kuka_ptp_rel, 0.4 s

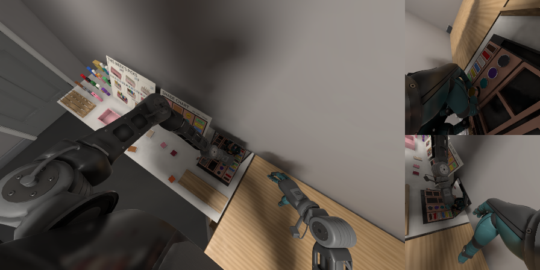R joints -16 43 -1 132 53 -68 -17, 379 -233 264, 0 1 -100, 70 71 1, 96, tips 15 -12 123, 21 106 124, 4 106 125, -13 107 122. L joints 64 18 -129 80 159 16 -115, 442 3 21, 42 2 -91, -3 100 0, 12, tips 18 -28 106, 18 -65 108, 7 -45 62, -10 -43 55. Torso joints 718. Base. Head 35 69. Camera 206 32 896, 30 21 -93, 57 -82 0

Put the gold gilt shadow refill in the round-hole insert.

R: PTP_REL {A1 -0.02, A2 0.03, A3 0.05, A4 0.00, A5 0.04, A6 -0.01, A7 -0.02}
L: PTP_REL {A1 -0.07, A2 -0.65, A3 -0.09, A4 -0.66, A5 -0.15, A6 -0.14, A7 0.02}
L: GRIP(0.0)
